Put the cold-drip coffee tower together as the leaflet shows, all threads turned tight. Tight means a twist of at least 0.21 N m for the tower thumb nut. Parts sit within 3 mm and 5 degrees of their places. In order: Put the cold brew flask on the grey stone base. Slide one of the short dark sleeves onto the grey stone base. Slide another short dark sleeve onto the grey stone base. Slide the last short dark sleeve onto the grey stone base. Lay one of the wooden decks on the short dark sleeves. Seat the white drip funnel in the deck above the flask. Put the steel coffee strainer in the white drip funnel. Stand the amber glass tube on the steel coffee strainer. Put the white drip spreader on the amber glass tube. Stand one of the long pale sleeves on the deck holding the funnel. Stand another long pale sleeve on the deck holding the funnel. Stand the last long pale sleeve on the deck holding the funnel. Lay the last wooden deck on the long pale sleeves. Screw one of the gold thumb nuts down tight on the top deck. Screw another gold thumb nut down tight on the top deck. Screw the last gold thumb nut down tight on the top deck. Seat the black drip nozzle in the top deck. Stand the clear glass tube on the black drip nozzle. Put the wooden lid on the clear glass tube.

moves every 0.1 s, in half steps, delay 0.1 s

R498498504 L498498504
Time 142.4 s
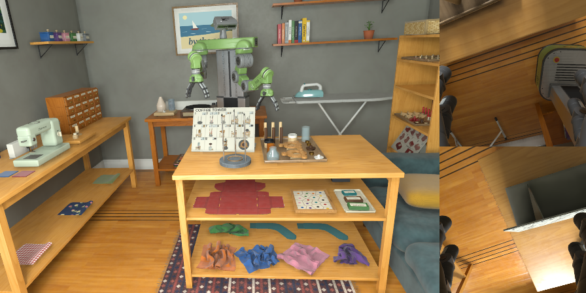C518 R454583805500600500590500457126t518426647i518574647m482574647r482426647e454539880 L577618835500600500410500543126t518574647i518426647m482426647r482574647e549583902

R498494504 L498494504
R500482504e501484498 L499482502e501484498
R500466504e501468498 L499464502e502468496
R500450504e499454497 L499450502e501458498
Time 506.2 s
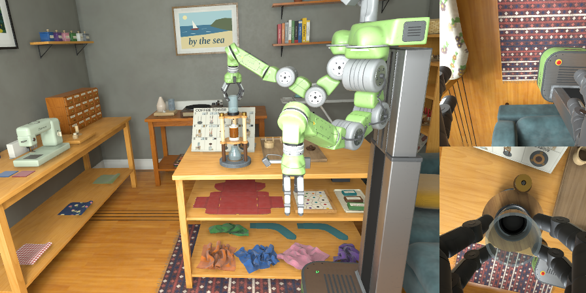C518 R510572700496597524599500516040t519473646i518529646m482529646r482473646e574543655 L544614473499600500515500599126t518574647i518426647m482426647r482574647e598580518

Ri502467487m502467487r502531488
R496502499i502467487m502467487r502531488
Ri502467487m502467487r502531488
Ri502467487m502467487r502531488
Ri502467487m502467487r502531488
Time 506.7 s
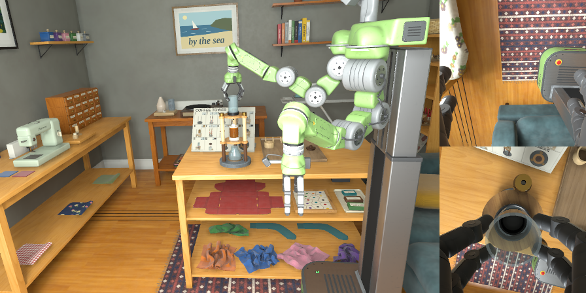C518 R510572700496597524599500516040t519473646i518529646m482529646r482473646e574543655 L544614473499600500515500599126t518574647i518426647m482426647r482574647e598580518

Ri502467487m502467487r502531488 L497504497
Ri502467487m502467487r502531488
Rt499515496i501477493m501477493r501521494
Rt500503499i500494499m500494499r500505499
Rt500499500i500501500m500501500r500499500
Rt500499500i500501500m500501500r500499500e510506504
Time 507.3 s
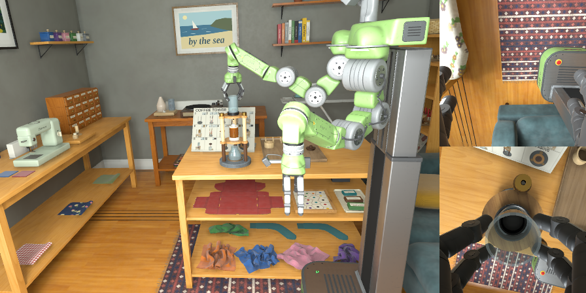C518 R510571700496597524599500516042t519471647i518529647m482530647r482471647e574543655 L544614473499600500515500599126t518574647i518426647m482426647r482574647e598580518

Rt500499500i500502500m500502500r500499500
Rt500498500i500502500m500502500r500498500
R494500500t500493500i500507500m500507500r500493500
R496490499t500491500i500508500m500508500r500491500
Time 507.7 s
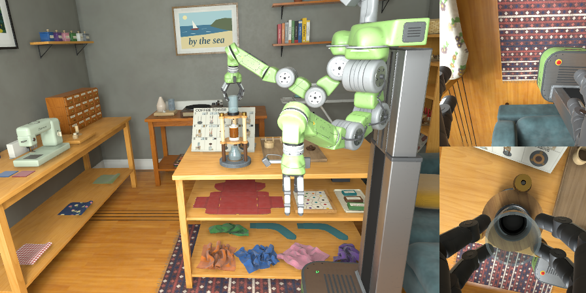C518 R510571700496597524599500516048t519469647i518532647m482532647r482469647e574544655 L544614473499600500515500599126t518574647i518426647m482426647r482574647e598580518

R496480499t500493500i500505500m500505500r500493500
R496472499t500498500r500497500
R496474499e506482505
R493484499
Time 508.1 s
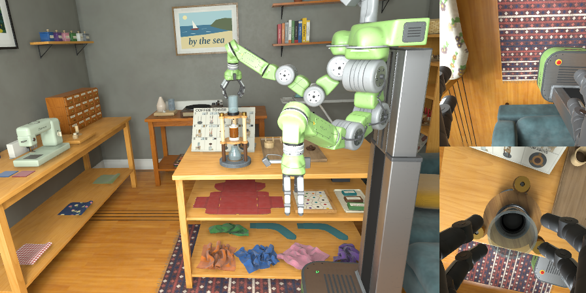C518 R510567700496597524599500516061t519462647i518538647m482538647r482462647e573541656 L544614473499600500515500599126t518574647i518426647m482426647r482574647e598580518

hold
hold
hold
R497488516t500504500i500496500m500496500r500504500 L496506496
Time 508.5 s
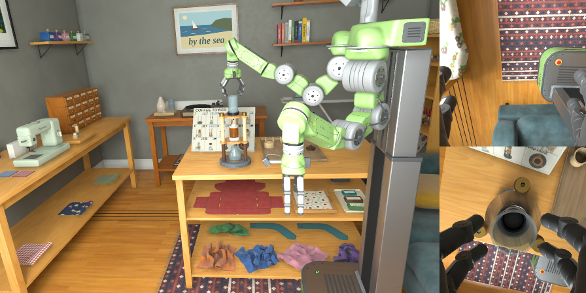C518 R510565700496597524599500516060t519462647i518538647m482538647r482462647e572540656 L544614473499600500515500599126t518574647i518426647m482426647r482574647e598580518

R498474536t500510500i500490500m500490500r500510500 L494508495
R507480565t500512500i500488500m500488500r500512500 L493508493
R521504585499502501500t500511500i500489500m500488500r500511500
R545532585496504502500t500506498i500491498m500491498r500509498 L494506495
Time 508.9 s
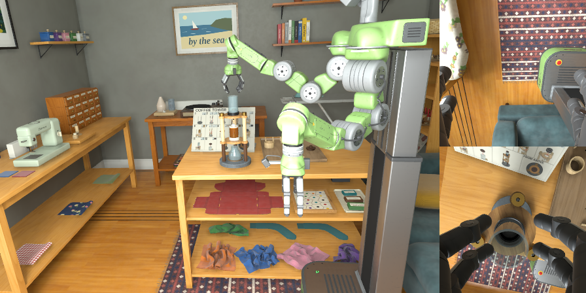C518 R512562709497597524599499516041t519472647i518529647m482529647r482471647e572536660 L544615473499600500515500599126t518574647i518426647m482426647r482574647e597581518

R564552573494508500500t500502500i500498500m500499500r500502500 L493508496
R578566551493510499500t500503499i500496499m500496499r500504499 L494508495
R583570536491512498500t500510498i500487497m500487497r500513497 L493508493
R587572526490512499500t500501500i500497500m500497500r500503500 L494508492
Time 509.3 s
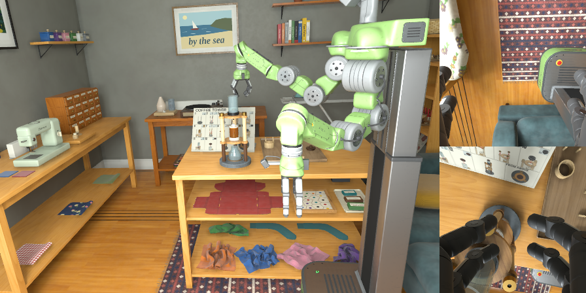C518 R526572723497598520599501511030t519477646i518523646m482523646r482477646e579543667 L543615472499600500515500599126t518574647i518426647m482426647r482574647e597581517

R588572522489514498500t500497501i500503501m500503501r500497501 L493508493
R590572519489516498500 L494508495
R592570517487516497500 L493508496
R594570514486516498500 L493508496
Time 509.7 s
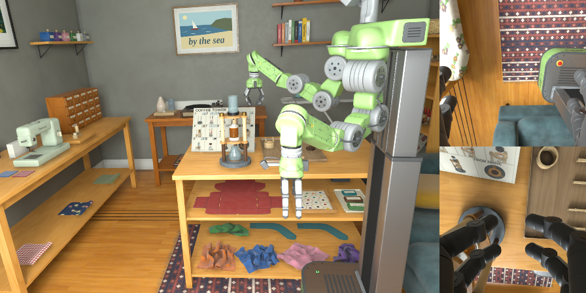C518 R545587727499599512600501500030t519477646i518522646m482523646r482478646e591554668 L543616472499600500515500599126t518574647i518426647m482426647r482574647e596581517

R593570513486516498500 L493508493
R593570510487516499500 L493508493
R593570510487516499500 L493508493
R596568510486516501500 L493508493
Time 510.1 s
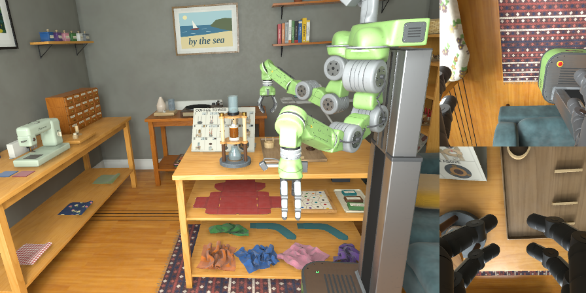C518 R565600730499600503599501489031t519477646i518523646m482523646r482477646e603562668 L542616471499600500515500599126t518574647i518426647m482426647r482574647e595582516

R596568510486516501500 L494508495
R596568510486516501500 L494508495
R596570510487516499500 L493508493
R596568510489516501500 L491508495e513488509
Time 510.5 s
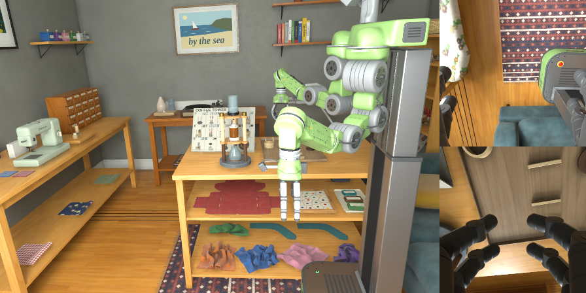C518 R585614732497600493597501478031t519477646i518523646m482523646r482477646e613570667 L541617470499600500515500599126t518574647i518426647m482426647r482574647e595582516

R597568508487516502500 L493508496
R595568507487514502500 L494508495
R594570509490514502500 L493508493
R594570509490514502500 L493508493
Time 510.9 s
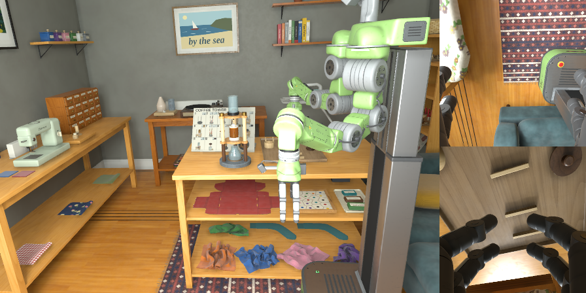C518 R606628734494599484594500467031t519477646i518523646m482523646r482477646e621575668 L541618470499600500515500599126t518574647i518426647m482426647r482574647e594581515

R591572509492514503500 L494508495
R584572508492512503500 L494508495
R574570507493510502500 L493508493
R554562505496506502500 L493508493
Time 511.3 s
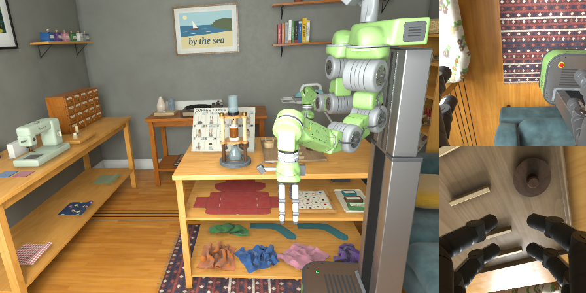C518 R624642735490597478591500459031t519477646i518523646m482524646r482477646e628581671 L540618469499600500515500599126t518574647i518426647m482426647r482574647e594581515

R533552502499504499500 L491508495
R514532499
R503512497501502499500 L496506496
hold
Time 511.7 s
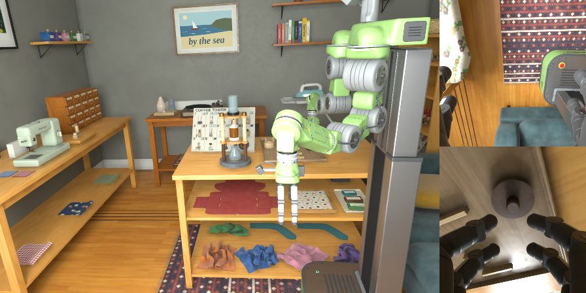C518 R631651736489596476590500456031t519476646i518523646m482524646r482477646e632584674 L539619469499600500515500599126t518574647i518426647m482426647r482574647e593582514

hold
hold
hold
R499500499 L494506498
L491508498
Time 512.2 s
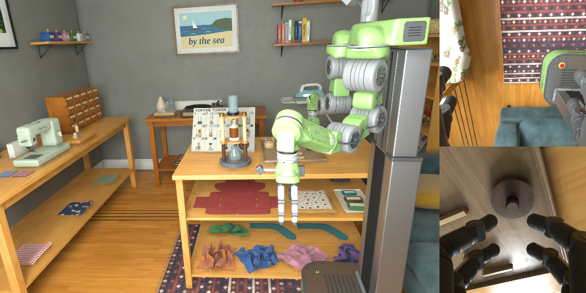C518 R631651736489597477590500456031t519476646i518523646m482524646r482477646e632585673 L539619469499600500515500599126t518574647i518426647m482426647r482574647e593582514

R499500499
hold
L496504496
hold
R499506499e507488507
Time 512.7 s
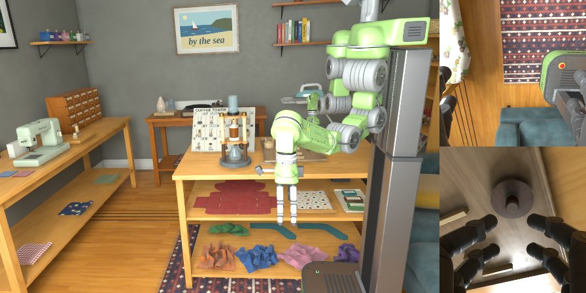C518 R631651736489597477590500456031t519476646i518523646m482524646r482477646e632584673 L539619469499600500515500599126t518574647i518426647m482426647r482574647e593582514

R498522496500498500500
R498538496
R498546496
R497536500
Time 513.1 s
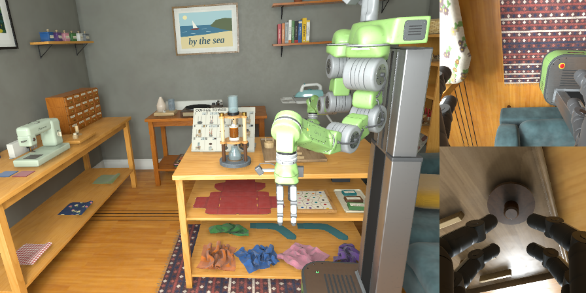C518 R631656736489596476590500457031t519476646i518523646m482524646r482477646e632585674 L539619469499600500515500599126t518574647i518426647m482426647r482574647e593582514

R499522499
R497508497
hold
hold
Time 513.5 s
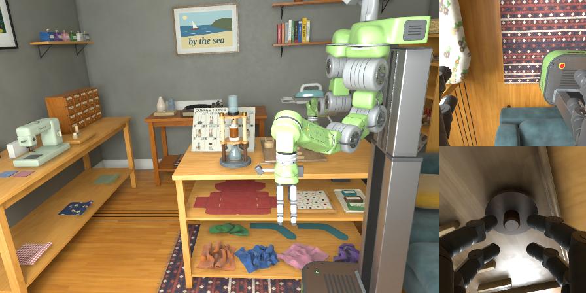C518 R631660736489596476590500456031t519476646i518523646m482524646r482477646e632587674 L539619469499600500515500599126t518574647i518426647m482426647r482574647e593582514

Rt500503500i500497500m500497500r500503500
Rt500508500i500492500m500492500r500508500
Rt500511500i500489500m500489500r500511500
Rt500501500i500498500m500498500r500502500
Rt500507497i500488496m500488496r500512496
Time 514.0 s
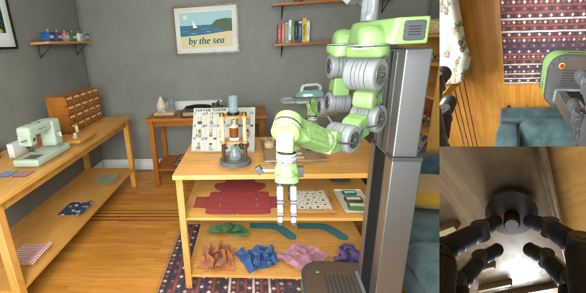C518 R631660736489597476590500456019t519483646i518518646m482518646r482483646e632587674 L539619469499600500515500599126t518574647i518426647m482426647r482574647e593582514

Rt500512494i500482492m500483492r500517492
R499498499t500515494i500479491m500480491r500520491
R499484499t500511497i500486495m500492497r500509497
R493468496501500501500t500508498i500489496m500498500r500503500
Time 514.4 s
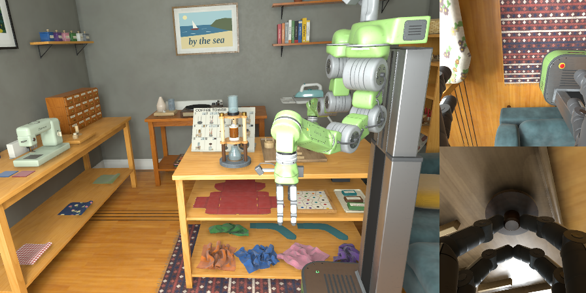C518 R631659736489597476590500456013t519485645i518514645m482506642r482494642e632587674 L539619469499600500515500599126t518574647i518426647m482426647r482574647e593582514

R474442493
R452424487m500497499r500503499
R428418484t500510496i500485494m500494497r500506497
R414422483t500513494i500482492m500491495r500509495
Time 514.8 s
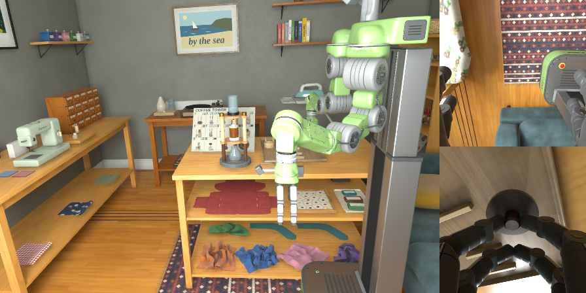C518 R627649735488597478590501456013t519485646i518514646m482507643r482494643e630583671 L539619469499600500515501599126t518574647i518426647m482426647r482574647e593582514

R405426483499504499500t500515493i500480491m500488494r500511494
R405430483497510500500t500516492i500477489m500486493r500513493
R404430485497516500500t500518491i500474487m500484491r500516491
R404430485499522501500i500473486m500483491r500517491
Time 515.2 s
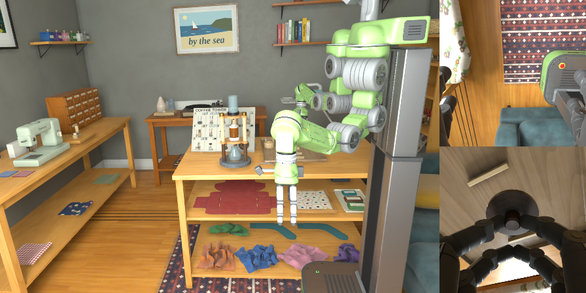C518 R609633732488597478589500454012t519486646i518514646m482506642r482495643e624578668 L538619469499600500515501599126t518574647i518426647m482426647r482574647e593582514

R404430485499526501500
R404428485499526501500
R404426487500528500500
R406428486500528500500
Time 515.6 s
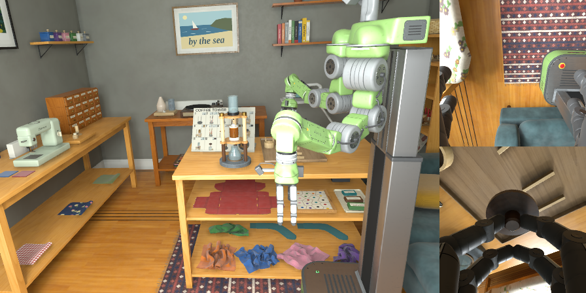C518 R590618729484597480580501439012t519486646i518514646m482505642r482495642e618573668 L539619469499600500515500599126t518574647i518426647m482426647r482574647e593582514

R406428486499530501500t499515493i500477489m500487493r500513493
R408428486499530501500t499513494i500480491m500490495r500510495
R408428486500530500500t500511496i500483493m500492497r500507497
R408426486500530500500t500513494i500480491m500490495r500510495
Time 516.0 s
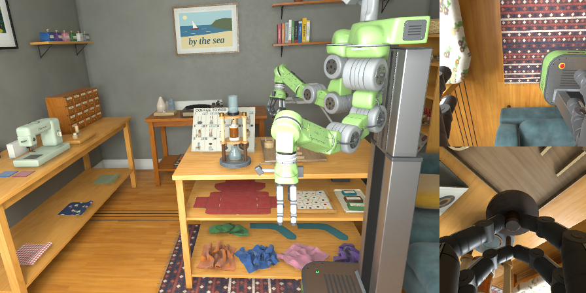C518 R571603726481597484565500424012t518486646i518514646m482506642r482495642e611567670 L539619469499600500515500599126t518574647i518426647m482426647r482574647e593582514

R408424483499530501500t500511495i500483492m500492496r500508496
R411424483499530501500t500514494i500480491m500489495r500511495
R411424480501530501500t500508497i500489496m500497499r500502499
R411426477501530501500
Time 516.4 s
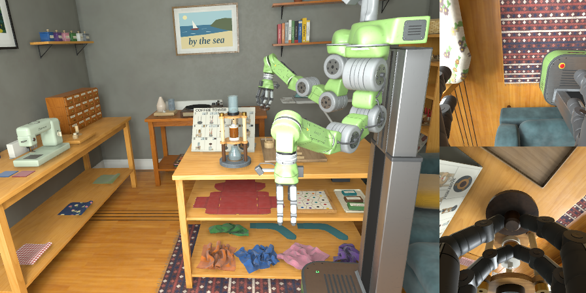C518 R553587723478597488547500412013t518486646i518514646m482506643r482495643e603558671 L539619469499600500515500599126t518574647i518426647m482426647r482574647e593582514

R411426474500528500500
R412426473500526500500t500510496i500485494m500494497r500506497
R410428469501524501500t500512495i500482493m500491496r500509496
R411432461501522501500t500514493i500480490m500489494r500512494
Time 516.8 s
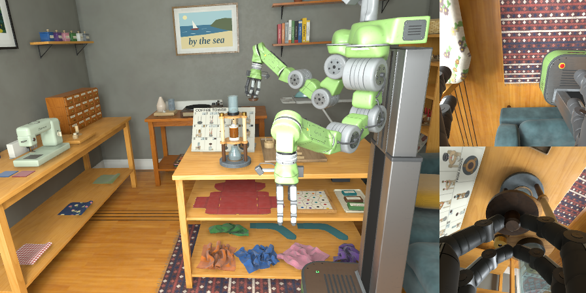C518 R535571719476597493529500404013t519485646i518514646m482506643r482494643e592547672 L539619469499600500515500599126t518574647i518426647m482426647r482574647e593582514

R411436453500516503500t500516493i500477489m500487493r500514493
R412446446500512503500t500518491i500475487m500484491r500516491
R416466441t500519491i500474486m500483491r500517490
R427488441e472482480
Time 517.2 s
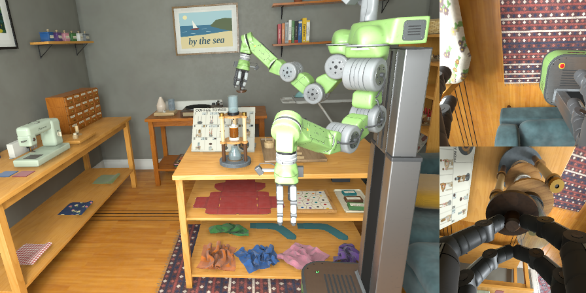C518 R518557710475597496517500401012t519486646i518514646m482505642r482495643e581538670 L539619469499600500515500599126t518574647i518426647m482426647r482574647e593582514

R449514455500500500500e489502482
R470528471e503514487
R485526487e511514494
Rt500513495i500482492m500491496r500509496
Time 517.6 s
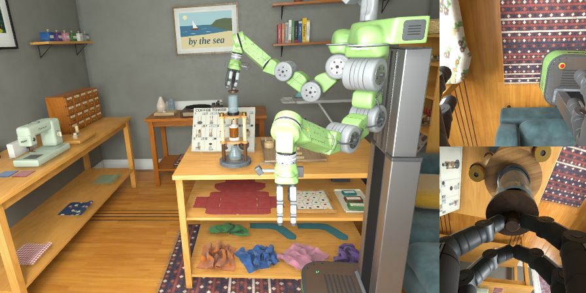C518 R507558700475597496516500401012t519486646i518514645m482505642r482495642e575538666 L538619469499600500515500599126t518574647i518426647m482426647r482574647e593582514

Rt500507497i500489496m500498499r500502499
hold
Rt500508497
hold
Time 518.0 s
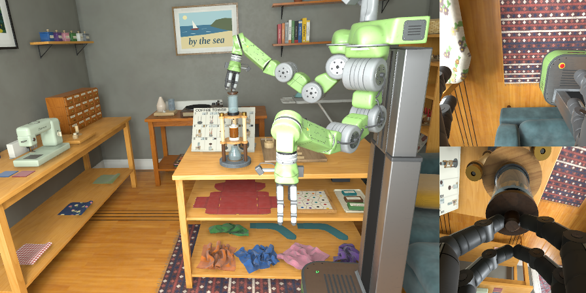C518 R507559700475597496516500401013t519485646i518514646m482506643r482494643e575538665 L539619469499600500515500599126t518574647i518426647m482426647r482574647e593582514

R493504499
R493504499
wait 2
R496504499
R496508499
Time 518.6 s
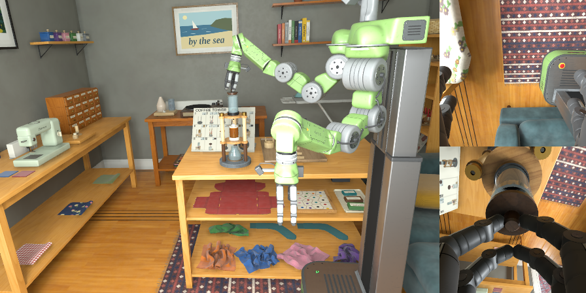C518 R506559700475597496516500401013t519485646i518514646m482506643r482494643e575539665 L539619469499600500515500599126t518574647i518426647m482426647r482574647e593582514

R497512500
R497514500
R496514499
R496514499
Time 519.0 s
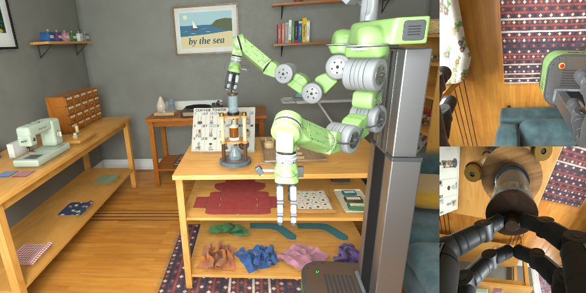C518 R507561700475597496516500401013t519485646i518514646m482506643r482494643e575540665 L539619469499600500515500599126t518574647i518426647m482426647r482574647e593582514

R496516499
R496516499e516502500
R494514500e516498500
Re514498502
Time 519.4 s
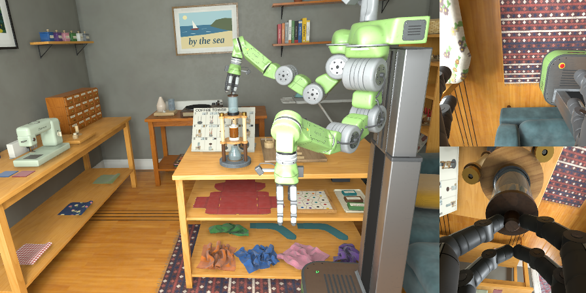C518 R507563700475597496516500401013t519485646i518514646m482506643r482494643e576542665 L539619469499600500515500599126t518574647i518426647m482426647r482574647e593582514

Rt500509496i499488495m500496498r500504498
R494502498t500512495i499485494m500493497r500508497
Ri499485494
Rt500513495i499484493m500492496
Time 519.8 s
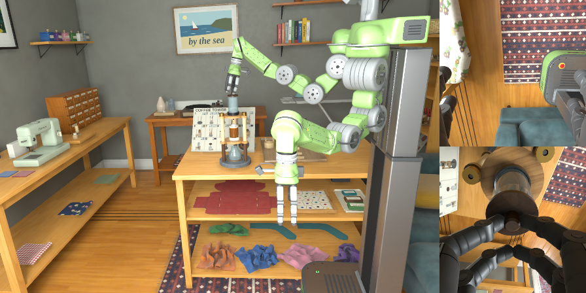C518 R507563700475597496516500401013t519485646i518514646m482506643r482494643e576541665 L539619469499600500515500599126t518574647i518426647m482426647r482574647e593582514

Ri499483493 L497504497
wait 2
R494504500t500506498i499491497m500496499r500504498
R494504500500498500500t500499500i500499500m500500501r500501500
Ri500501500m500501500r500499500
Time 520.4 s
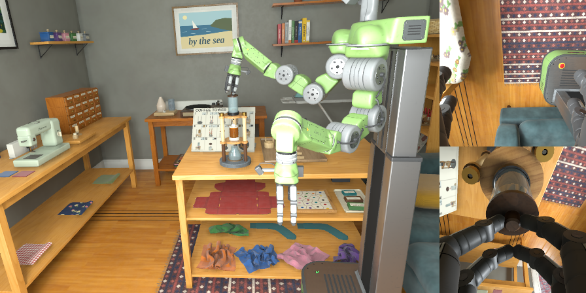C518 R507563700475597496516500401013t519486646i518514646m482507643r482494643e576541665 L539619469499600500515500599126t518574647i518426647m482426647r482574647e593581514

R496504499500500500500t500498500i500501500m500501500r500498500
Rt500498500i500502500m500502499r500498500
R494500500t500497500i500503500m500503500r500497500
R494484500t500494500i500506500m500508501r500491501
R497466503t500496500m500510502r500489502
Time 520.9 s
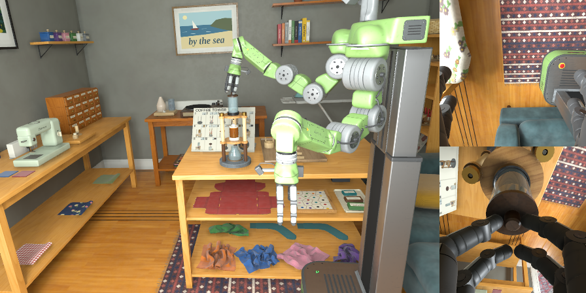C518 R506563700475597496516500401020t519482646i518517646m482510643r482491643e576541665 L539619469499600500515500599126t518574647i518426647m482426647r482574647e593581514

R514460520i500503500m500509502r500490502
R532466545m500507502r500493502
R546482565
R553496573
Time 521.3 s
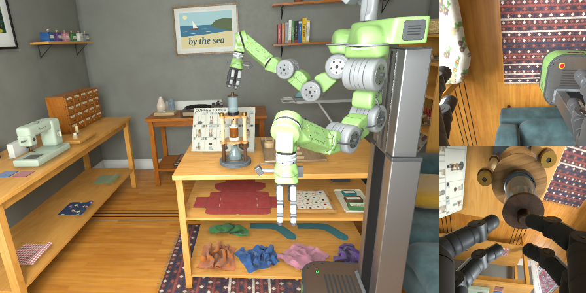C518 R511555706475597496516500401027t519478646i518521646m482520645r482480646e577535667 L538619469499600500515500599126t518574647i518426647m482426647r482574647e593581514

R554504575m500501501
R555506573
R554508572
R554510572
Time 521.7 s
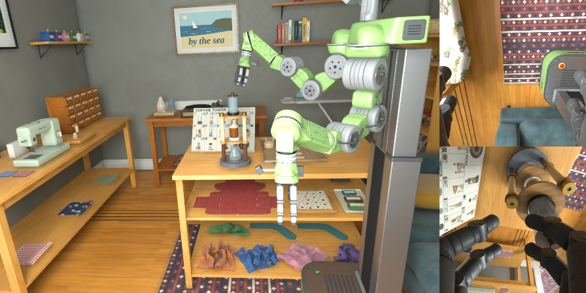C518 R524556722474597496516500401027t519478646i518521646m482521647r482479646e584533675 L539619469499600500515500599126t518574647i518426647m482426647r482574647e593581514

R551512569
R545512564
R537510552e527498532
R526508537e521502527
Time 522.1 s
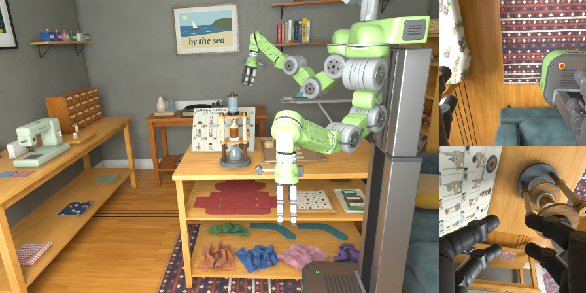C518 R534557735475597496516500401027t519478646i518521646m482521647r482479646e589532682 L539619469499600500515500599126t518574647i518426647m482426647r482574647e593581514

R512506519e517502517
Re512498508
hold
hold
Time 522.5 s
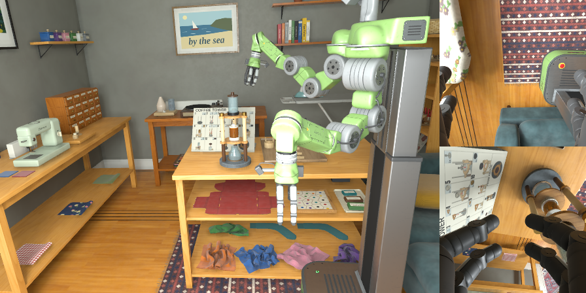C518 R537558739475597496516500401027t519478646i518521646m482521647r482479646e590532685 L539619469499600500515500599126t518574647i518426647m482426647r482574647e593582514

hold
L497504497
hold
hold
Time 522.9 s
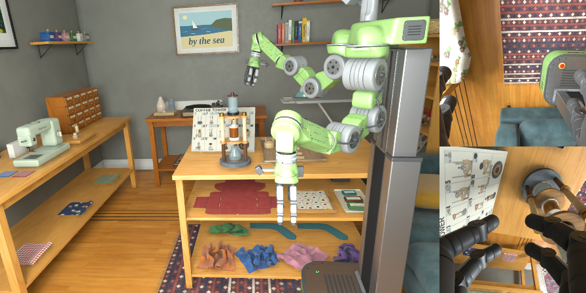C518 R537558739475597496516500401027t519478646i518521646m482521647r482479646e590533685 L539619469499600500515500599126t518574647i518426647m482426647r482574647e593582514

hold
hold
hold
hold
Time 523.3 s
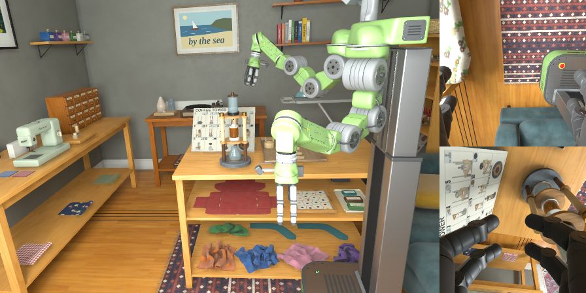C518 R537558739475597496516500401027t519478646i518521646m482521647r482479646e590533685 L539619469499600500515500599126t518574647i518426647m482426647r482574647e593581514

done
